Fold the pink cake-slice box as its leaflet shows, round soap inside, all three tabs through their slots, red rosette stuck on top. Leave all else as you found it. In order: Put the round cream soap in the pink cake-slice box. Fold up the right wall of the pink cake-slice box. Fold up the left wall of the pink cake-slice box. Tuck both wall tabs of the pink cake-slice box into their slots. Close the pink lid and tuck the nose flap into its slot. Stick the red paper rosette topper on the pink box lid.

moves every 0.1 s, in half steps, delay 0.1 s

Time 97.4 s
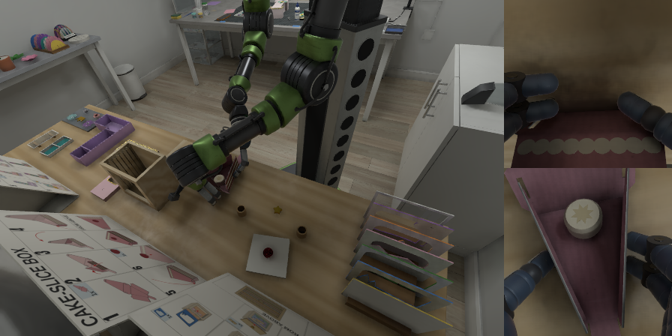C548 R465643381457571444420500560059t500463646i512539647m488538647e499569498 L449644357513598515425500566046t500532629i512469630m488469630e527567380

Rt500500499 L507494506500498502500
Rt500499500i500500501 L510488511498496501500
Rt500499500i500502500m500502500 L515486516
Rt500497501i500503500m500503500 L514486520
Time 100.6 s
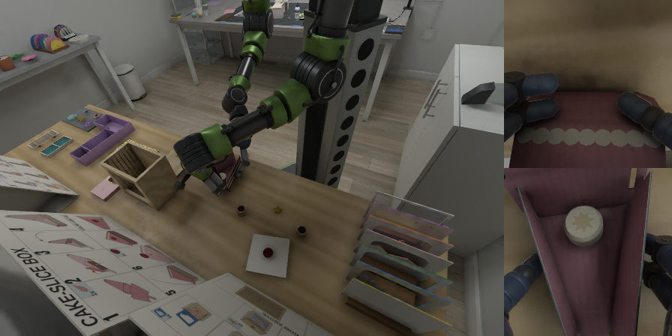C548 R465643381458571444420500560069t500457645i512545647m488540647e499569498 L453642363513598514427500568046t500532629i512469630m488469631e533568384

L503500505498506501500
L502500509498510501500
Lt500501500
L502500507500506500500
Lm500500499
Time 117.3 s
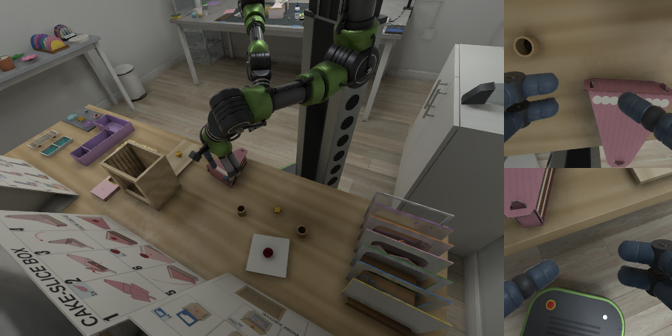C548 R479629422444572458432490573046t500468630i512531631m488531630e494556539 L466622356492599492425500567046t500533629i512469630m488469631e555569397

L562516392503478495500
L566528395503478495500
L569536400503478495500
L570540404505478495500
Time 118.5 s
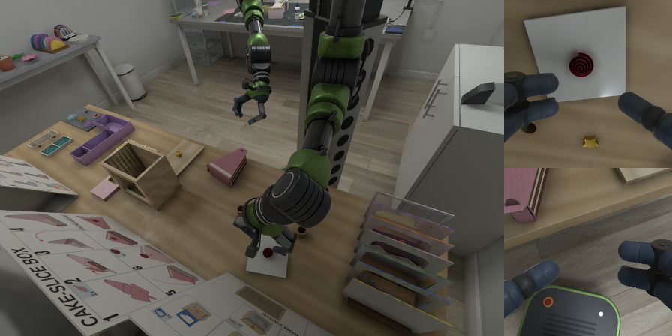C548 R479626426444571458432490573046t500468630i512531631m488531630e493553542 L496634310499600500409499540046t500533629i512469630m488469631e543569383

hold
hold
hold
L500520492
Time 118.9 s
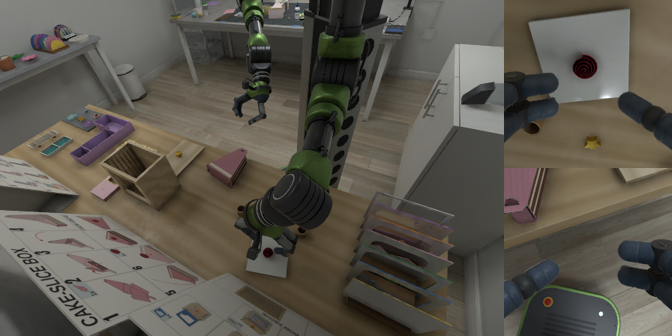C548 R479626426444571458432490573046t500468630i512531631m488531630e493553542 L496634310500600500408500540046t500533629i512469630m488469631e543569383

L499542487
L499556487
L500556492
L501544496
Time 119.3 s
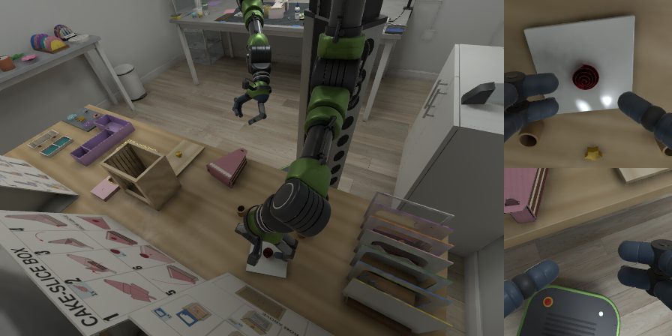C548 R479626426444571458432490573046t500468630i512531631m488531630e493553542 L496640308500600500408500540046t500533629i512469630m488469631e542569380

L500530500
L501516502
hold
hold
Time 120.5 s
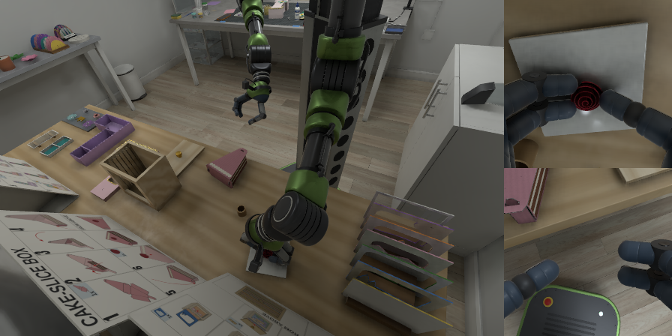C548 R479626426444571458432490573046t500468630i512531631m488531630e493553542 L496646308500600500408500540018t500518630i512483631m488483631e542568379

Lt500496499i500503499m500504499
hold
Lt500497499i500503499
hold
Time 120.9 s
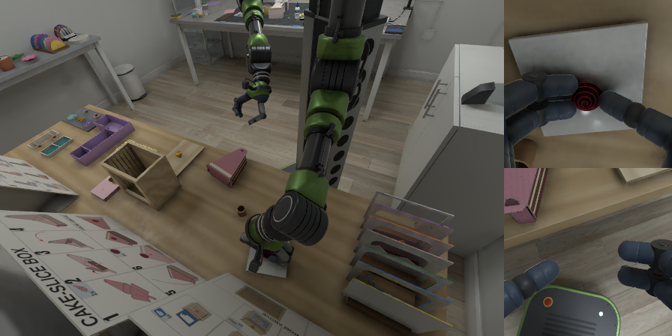C548 R479626426444571458432490573046t500468630i512531631m488531630e493553542 L496646308500600500408500540016t500517629i512484630m488484631e542568379

Lt500496498
hold
hold
L500492500
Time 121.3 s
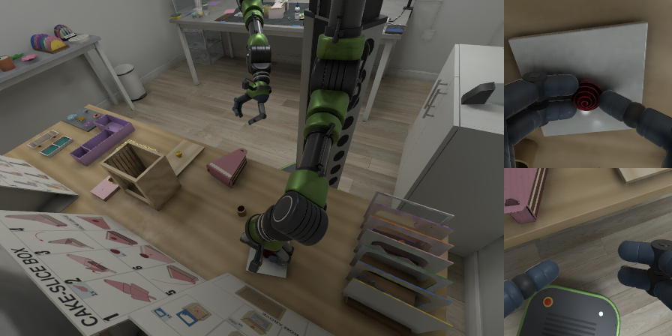C548 R479626426444571458432490573046t500468630i512531631m488531630e493553542 L496646308500600500408500540016t500517629i512484630m488484631e542568379

L500482500
L502460500
L500438506
L490418524502500499500
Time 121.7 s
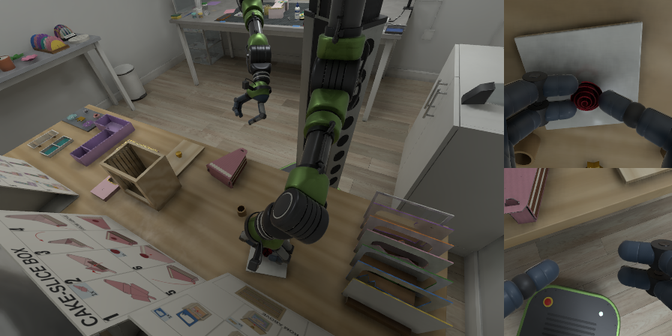C548 R479626426444571458432490573046t500468630i512531631m488531630e493553542 L496642308500600500408500540016t500517629i512484630m488484631e542569379

L479406550507502498500
L467410574
L460422593505500495500
L453438606501498494500
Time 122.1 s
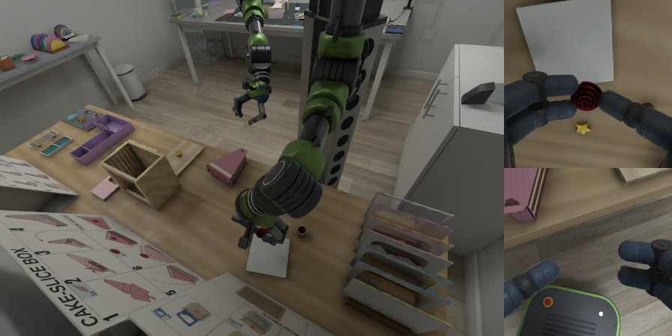C548 R479626426444571458432490573046t500468630i512531631m488531630e493553542 L492628316501600502409500541016t500517629i512484630m488484631e544569385

L449450613499496496500
L447464619497496497500
L449474621496496499500
L450484624496496501500
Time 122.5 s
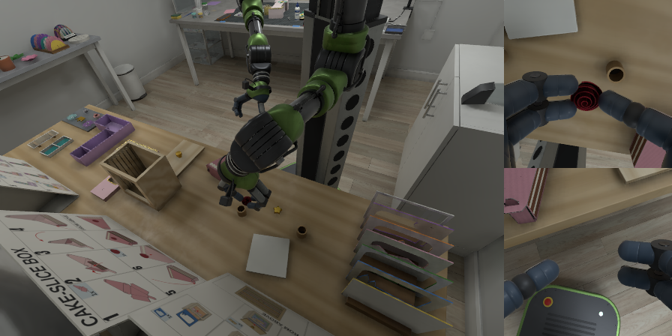C548 R479626426444571458432490573046t500468630i512531631m488531630e493553542 L484620334504600501408503539016t500517629i512484630m488484631e549569394

L452492624497496503500
L452500624497496505500
L452508624498498508500m500504498
L453520622
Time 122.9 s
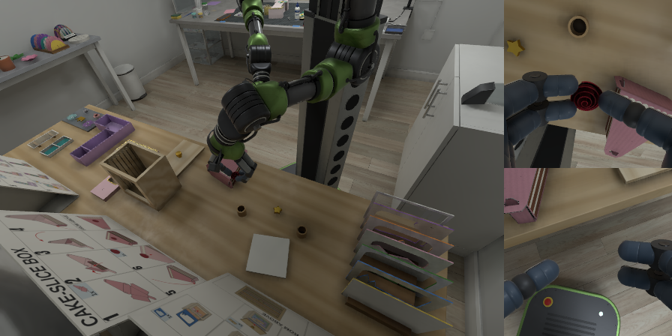C548 R479626426444571458432490573046t500468630i512531631m488531630e493553542 L475619357503600498407503537016t500517629i512484630m488484631e560568401

L453530620500502506500
L452542616503504505500
L455548606505506503500
L469540575
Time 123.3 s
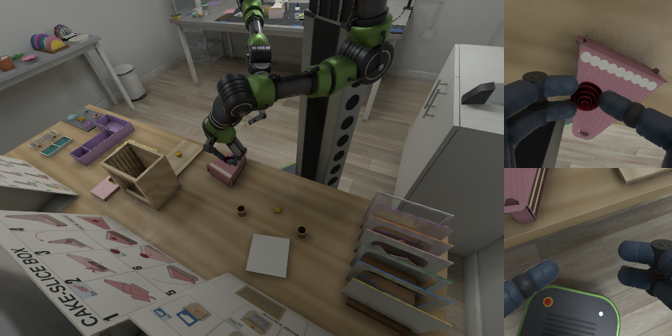C548 R479626426444571458432490573046t500468630i512531631m488531630e493553542 L468624373501600498407502538016t500517629i512484630m488484631e565567399

L481524541504504501500
hold
hold
hold
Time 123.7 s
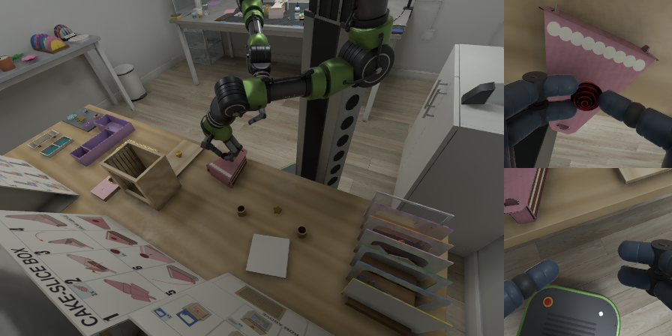C548 R479626426444571458432490573046t500468630i512531631m488531630e493553542 L465628381501600500408501540016t500517629i512484630m488484631e564568396

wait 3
L500500498
hold
L500500498
hold
hold
L501516496
L499530496
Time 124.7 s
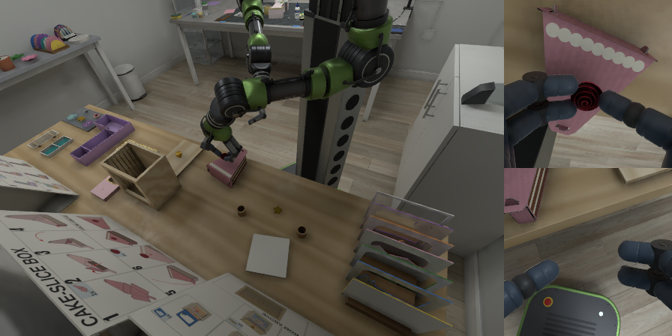C548 R479626426444571458432490573046t500468630i512531631m488531630e493553542 L465628381500600500408500540016t500517629i512484630m488484631e564568396

L499538496
L500534498
L500526498
L500518498
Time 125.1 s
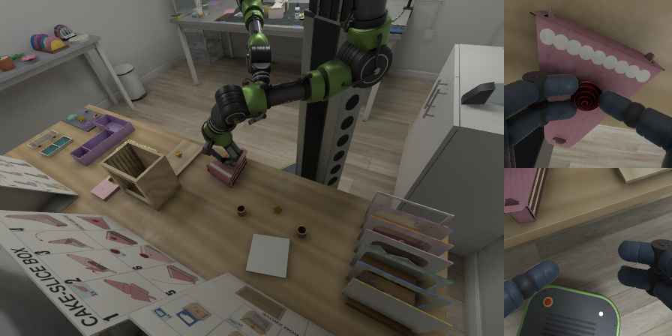C548 R479626426444571458432490573046t500468630i512531631m488531630e493553542 L464633380500600500408500540016t500517629i512484630m488484631e563568396

L502512500
L502508500
hold
hold
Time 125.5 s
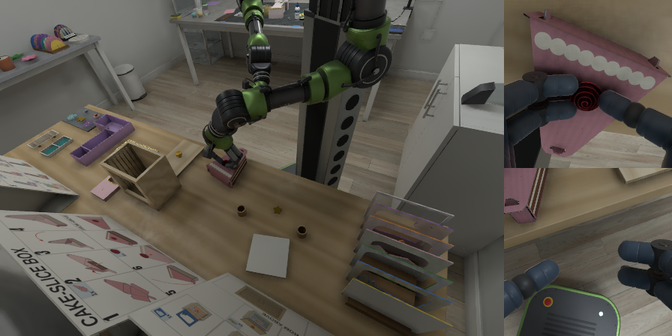C548 R479626426444571458432490573046t500468630i512531631m488531630e493553542 L464635380500600500408500540016t500517629i512484630m488484630e563568396

hold
L502506500
hold
L502508500
hold
L502506500500500500500
hold
hold
L500500500
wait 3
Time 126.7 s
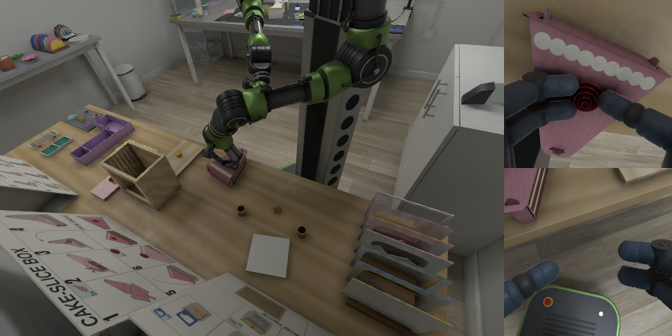C548 R479626426444571458432490573046t500468630i512531631m488531630e493553542 L464635380500600500408500540016t500517629i512484630m488484630e563568396

L500500500
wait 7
Lt500498499
Lt500499500i500501500m500501500
Lt500501500i500499500m500499500
Lt500502500i500498500m500498500
Lt500503500i500496500m500497500
Lt500504500i500495500m500496500
Lt500511500i500489500m500488500
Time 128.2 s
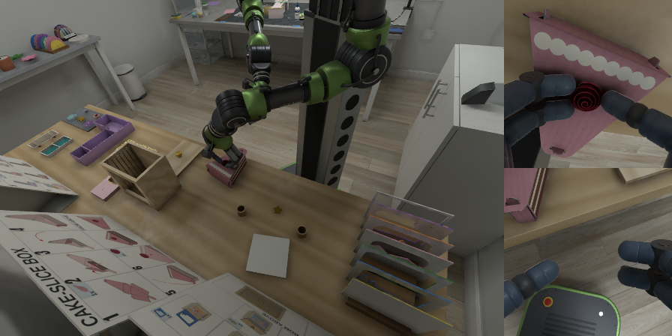C548 R479626426444571458432490573046t500468630i512531631m488531630e493553542 L464635380500600500408500540021t500519629i512481630m488482630e562568396

hold
Lm500493500
Lt500503500m500497500
L502498500
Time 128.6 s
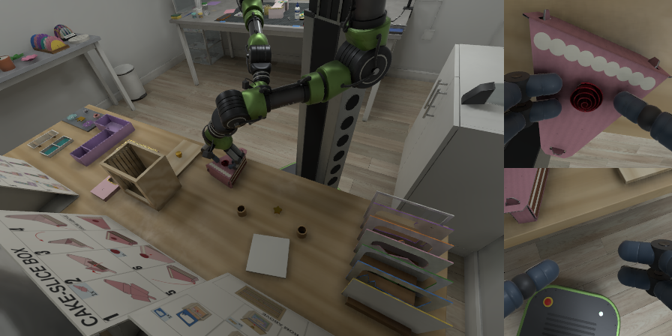C548 R479626426444571458432490573046t500468630i512531631m488531630e493553542 L464635380500600500408500540042t500530629i512471630m488471630e562568396

L502494499
L504486499
L506462500
L508436500
L519414499
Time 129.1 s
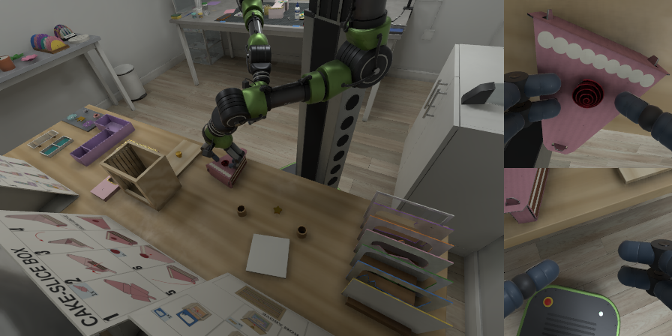C548 R479626426444571458432490573046t500468630i512531631m488531630e493553542 L464633380500600500408500540042t500530629i512471630m488471630e563568396

L532402496
L545396495
L551398494
L540424496
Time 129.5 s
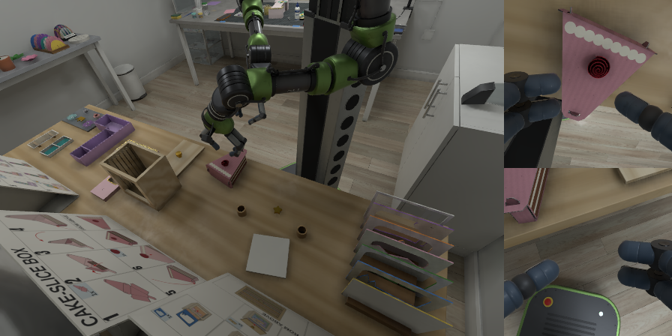C548 R479626426444571458432490573046t500468630i512531631m488531630e493553542 L468619379500600500408500540042t500530629i512471630m488471630e567567398

L526456496
hold
hold
hold
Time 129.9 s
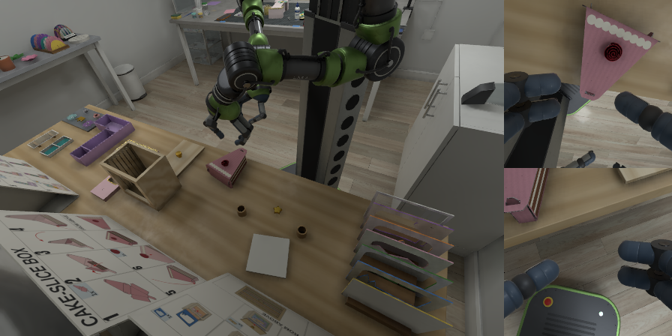C548 R479626426444571458432490573046t500468630i512531631m488531630e493553542 L473609379500600500408500540042t500530629i512471630m488471630e570566399

L500500500
hold
hold
hold
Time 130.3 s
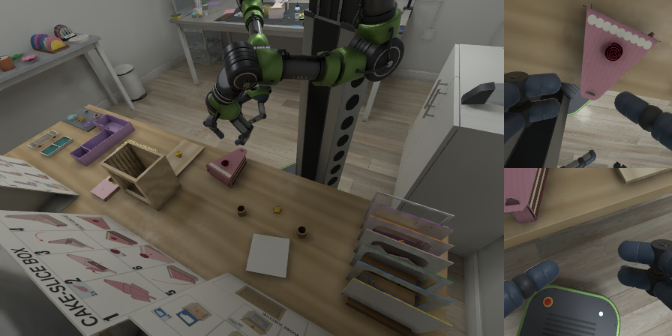C548 R479626426444571458432490573046t500468630i512531631m488531630e493553542 L473609379500600500408500540042t500530629i512471630m488471630e570566399

hold
hold
hold
hold
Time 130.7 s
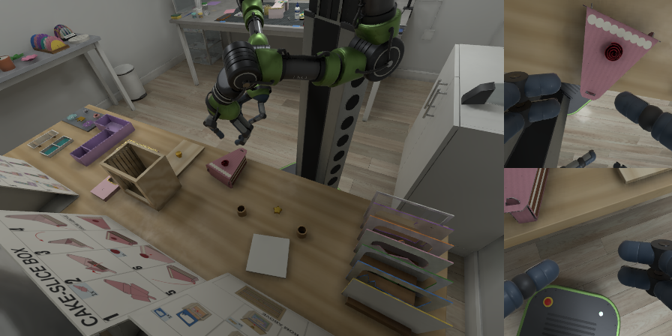C548 R479626426444571458432490573046t500468630i512531631m488531630e493553542 L473609379500600500408500540042t500530629i512471630m488471630e570566399

done
